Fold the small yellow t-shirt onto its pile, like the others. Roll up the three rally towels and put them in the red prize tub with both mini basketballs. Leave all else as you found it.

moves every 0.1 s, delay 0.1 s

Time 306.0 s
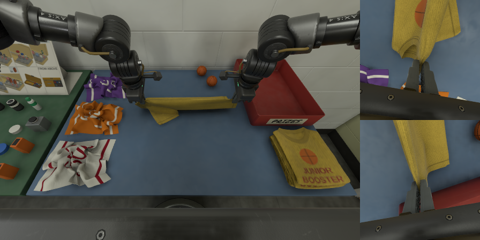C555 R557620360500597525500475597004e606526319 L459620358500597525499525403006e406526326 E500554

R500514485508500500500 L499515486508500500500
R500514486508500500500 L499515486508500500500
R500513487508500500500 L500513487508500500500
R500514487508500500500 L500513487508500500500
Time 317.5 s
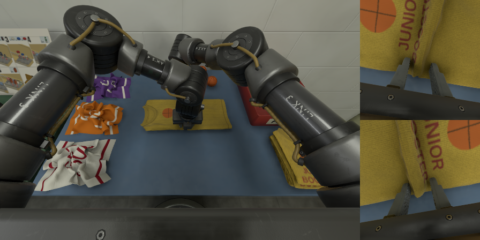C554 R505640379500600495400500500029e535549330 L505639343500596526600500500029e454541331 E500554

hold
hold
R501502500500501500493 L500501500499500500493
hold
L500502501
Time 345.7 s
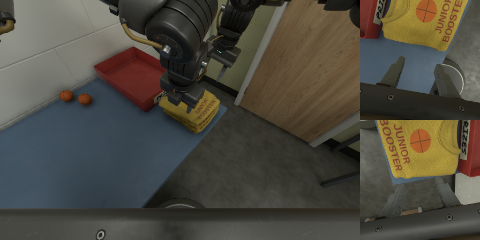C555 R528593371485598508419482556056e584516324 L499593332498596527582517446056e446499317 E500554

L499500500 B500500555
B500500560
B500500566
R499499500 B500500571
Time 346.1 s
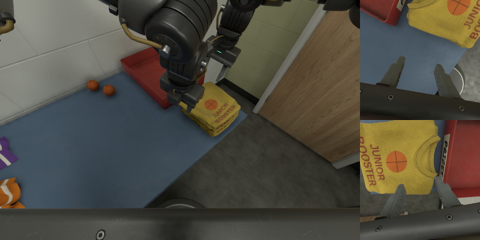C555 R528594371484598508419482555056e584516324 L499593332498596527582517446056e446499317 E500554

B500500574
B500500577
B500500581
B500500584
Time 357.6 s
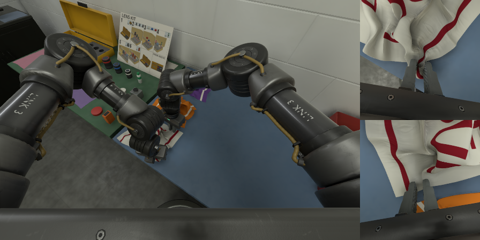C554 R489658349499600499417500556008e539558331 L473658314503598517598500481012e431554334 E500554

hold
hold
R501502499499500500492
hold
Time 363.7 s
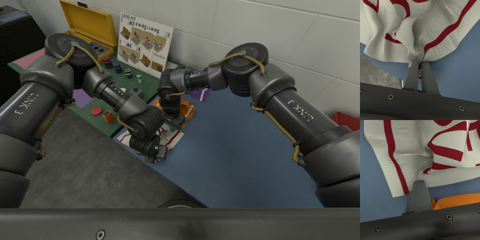C554 R489658349499600499417500556000e540557331 L473658314503598517598500481008e431554334 E500554

R503492498501500499526
R506495496
R509499494500500500510
R512502494
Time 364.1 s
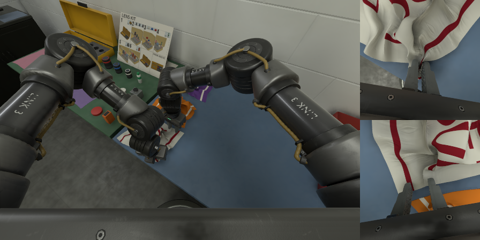C554 R491655347500600500417500556037e543556331 L473658314503598517598500481008e431554334 E500554

R511503494
R507506496
R503508498
R501508500
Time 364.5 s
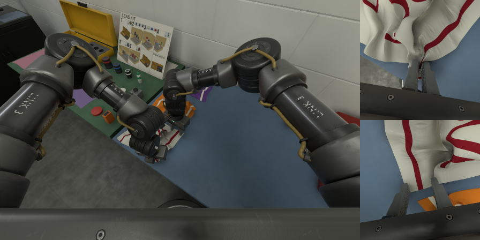C554 R495657345500600500417500556040e546557332 L473658314503598517598501481008e431554334 E500554

R500506500
hold
hold
hold
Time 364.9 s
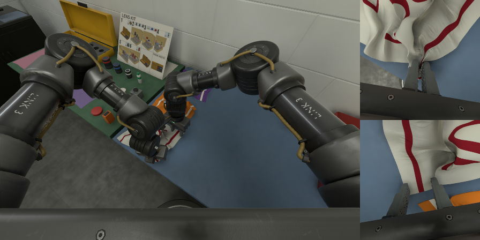C554 R495658346500600500417499556040e546558332 L473658314503598517598501481008e431554334 E500554

R500502500500500499494
hold
hold
hold
hold
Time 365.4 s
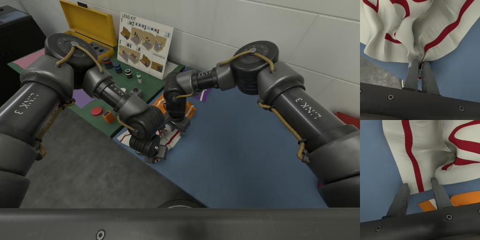C554 R495658346500600501417500556040e545558332 L473658314503598517598501481008e431554334 E500554

hold
hold
hold
R501502500499500500494
hold
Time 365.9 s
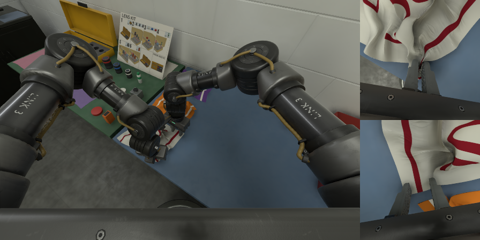C554 R495658346500600501417499556029e546558332 L473658314503598517598500481008e431554334 E500554

hold
hold
R501502499500500499494
hold
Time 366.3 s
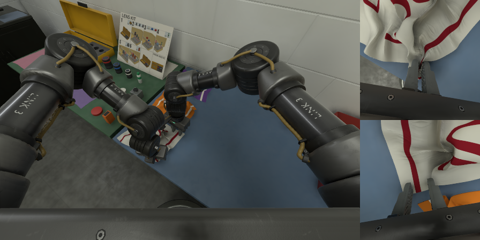C554 R495658346499600500417499556023e546558332 L473658314503598517598500481008e431554334 E500554

hold
hold
R500502500499500500494
hold
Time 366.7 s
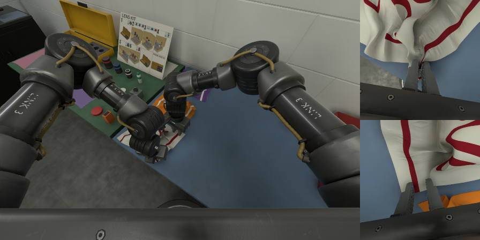C554 R495658346500600501417499556017e546558332 L473658314503598517598500481008e431554334 E500554

hold
hold
R501502500500500499495
hold
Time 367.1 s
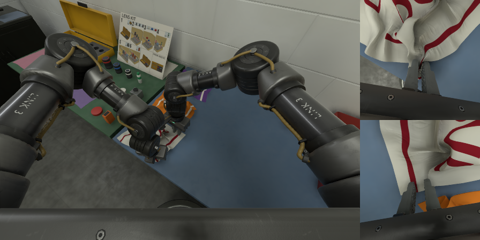C554 R495658346499600500417499556012e546558332 L473658314503598517598501481008e431554334 E500554

hold
hold
R501502500499500500496
hold
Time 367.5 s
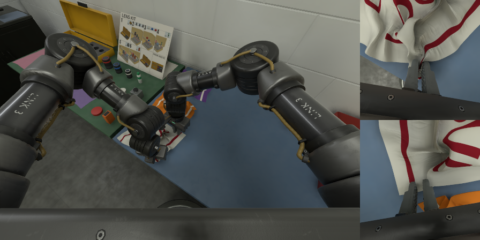C554 R495658346500600501417499556007e546558332 L473658314503598517598500481008e431554334 E500554

hold
hold
R501502499500500499494
hold
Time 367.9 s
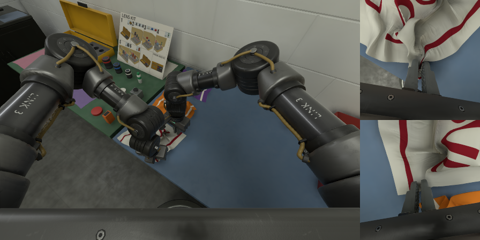C554 R495658346499600500417499556000e546558332 L473658314503598517598500481008e431554334 E500554

hold
hold
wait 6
R501499499500500500511
R502496498500500501522
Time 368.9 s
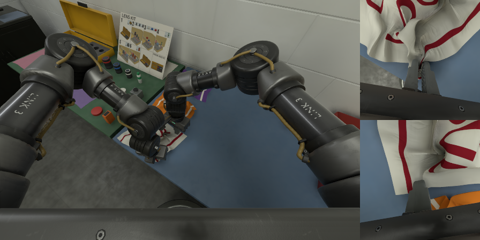C554 R495658345500600501417500556000e546558332 L473658314503598517598500481008e431554334 E500554

R502493498
R502492498501500501522
R504495497501502501500
R507499496501504501510
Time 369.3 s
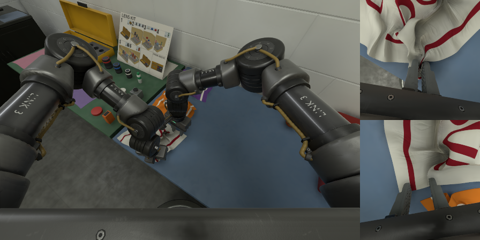C554 R496656344498600502418498557033e549556332 L473658314503598517598500481008e431554334 E500554

R509502495500505501500
R508503494500505502500
R505505496
R502507498
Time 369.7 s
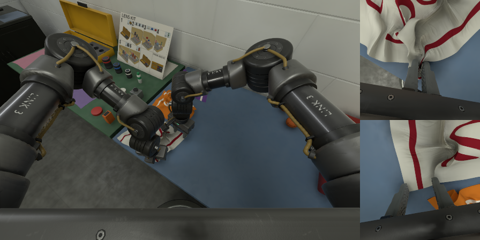C554 R499657342496600502421496562044e554557333 L473658314503598517598501481008e431554334 E500554

R501507500
R500505500
R500503501
R500502501500500500494
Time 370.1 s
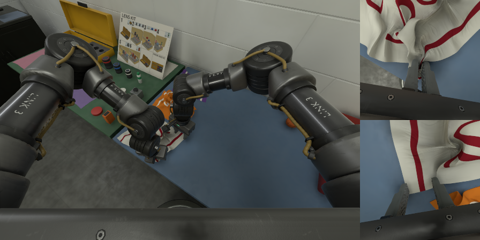C554 R499658342496600502421496562044e554559333 L473658314503598517598500481008e431554334 E500554

hold
hold
hold
R500502500501500500493
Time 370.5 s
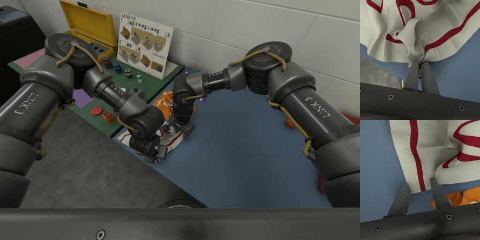C554 R499658342497600502422496562038e553559333 L473658314503598517598501481008e431554334 E500554

hold
hold
hold
R500502500500500500494
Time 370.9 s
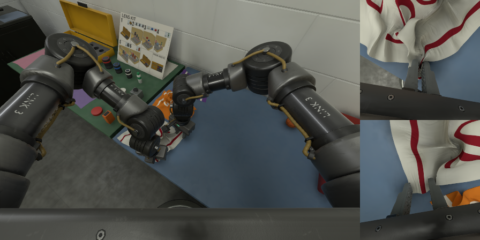C554 R499658342497600503422496562031e553559333 L473658314503598517598501481008e431554334 E500554

hold
hold
hold
R499502500500500500494
hold
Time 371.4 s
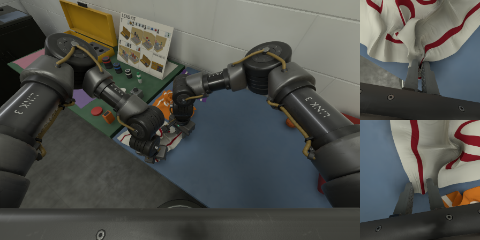C554 R499659342497600503422496562019e553559333 L473658314503598517598501481008e431554334 E500554

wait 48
R500502500500500500493
hold
hold
hold
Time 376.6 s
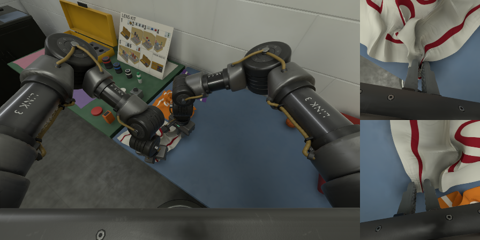C554 R499659342497600503422496562012e553559333 L473658314503598517598501481008e431554334 E500554

R500502500500500500496
hold
R500502500500500500497
hold
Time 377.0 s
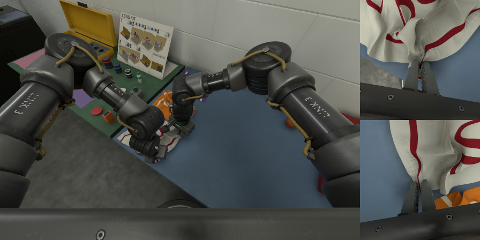C554 R499659342497600503422496562003e553559333 L473658314503598517598500481008e431554334 E500554

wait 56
R501495500 L500496501500501500500
R501487501 L500489501500502500500
R501481501499501500500 L500483501500503500500
R501479500e502482501 L501480500500504501500
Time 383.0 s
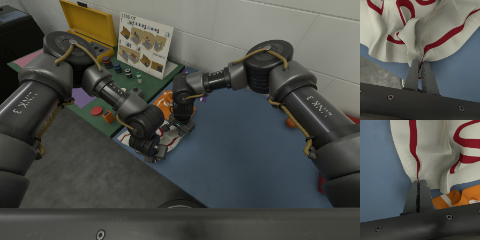C555 R499655342497600503422496562003e554556333 L473655314503598517598501479008e431551334 E500554

R501477499500502500500 L501478500500505501500
R501476500500503500500 L501477499500505501500
R502475499500504500500 L499476500500506501500
R502473499500504500500 L499474500500508501500
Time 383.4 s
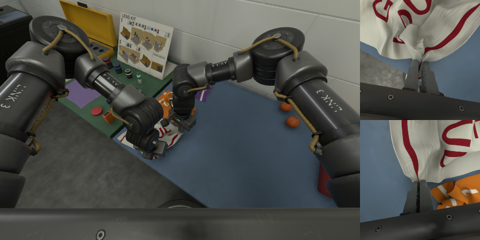C555 R500646342497600502424496565003e556549333 L473647314503598517596502473008e431542333 E500554

R502471497500505500500 L498471500499510501500e492469495
R503469497499507500500 L497469500499512501500
R504467496499509500500 L496467500498513502500
R505464496499510500500e509474497 L496465500498514502500
